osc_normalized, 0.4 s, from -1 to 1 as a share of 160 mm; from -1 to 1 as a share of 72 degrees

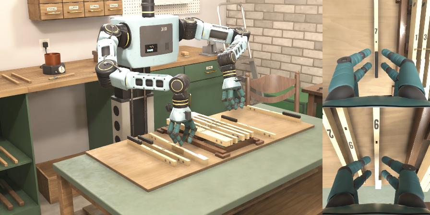R 564 -229 72, 6 1 -100, 5 100 1, 23, tips 19 -19 131, 19 20 131, -19 20 131, -19 -20 131. L 472 172 106, 33 -6 -94, 0 -100 6, 22, tips 19 19 131, 19 -19 131, -19 -19 132, -19 19 131. Base. Camera 1696 -1213 652, -76 59 -29, 62 78 -2

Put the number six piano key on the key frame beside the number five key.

[0.027, -0.003, -0.144, -0.002, 0.017, 0.002, 0.75, 0.000, 0.023, -0.001, 0.000, -0.027, 0.000, 0.000, -0.026, 0.000, 0.000, 0.026, 0.000, -0.002, 0.003, 0.000, 0.000, 0.000, 0.000, 0.60, 0.000, 0.000, 0.000, 0.000, 0.000, 0.000, 0.000, 0.000, 0.000, 0.000, 0.000, 0.000, 0.000, 0.000, 0.000]
